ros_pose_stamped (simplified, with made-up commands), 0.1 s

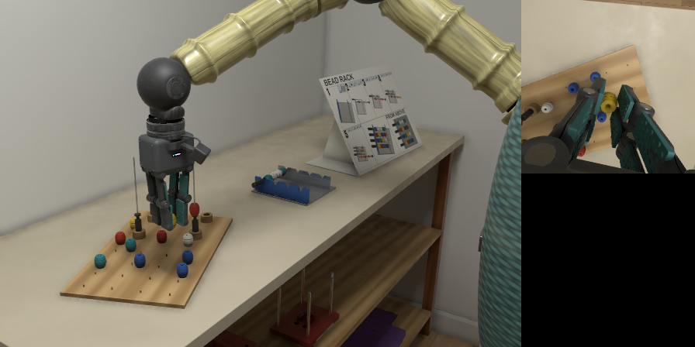R 694 193 142, 0 1 -100, 29 96 1, 19. Base. Camera 97 914 541, 47 -82 -33, -87 -50 1
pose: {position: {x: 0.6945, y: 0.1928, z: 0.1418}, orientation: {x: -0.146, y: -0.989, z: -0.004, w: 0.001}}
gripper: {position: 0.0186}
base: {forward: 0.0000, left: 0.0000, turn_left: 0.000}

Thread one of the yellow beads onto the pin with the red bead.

pose: {position: {x: 0.7119, y: 0.1529, z: 0.1666}, orientation: {x: -0.159, y: -0.987, z: -0.004, w: 0.001}}
gripper: {position: 0.0000}
base: {forward: 0.0001, left: 0.0000, turn_left: 0.000}
